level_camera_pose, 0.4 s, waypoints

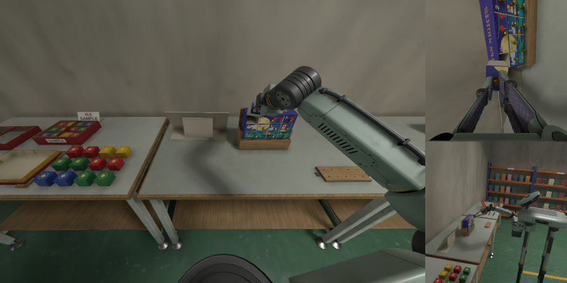R 188 247 520, 1 57 82, -13 81 -57, 11. Base. Head 11 39. Camera 558, 0 63 78, 100 0 0
R547562380501557582487581443011 B500500500 E500500

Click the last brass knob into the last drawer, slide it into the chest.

R551587373500517599499599483000
